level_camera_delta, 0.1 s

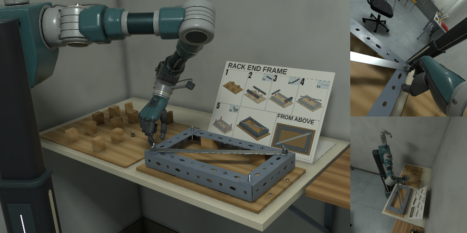R -99 554 1323, 0 100 -1, -58 -1 -81, 23, tips 15 23 124, 14 77 126, 6 43 74, -10 40 66, -21 39 59. Base. Camera 633, -3 34 94, 100 7 0

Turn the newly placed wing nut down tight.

R517500482500500500497t500500500i500493499m500500500r500500500l500500500 B500500500
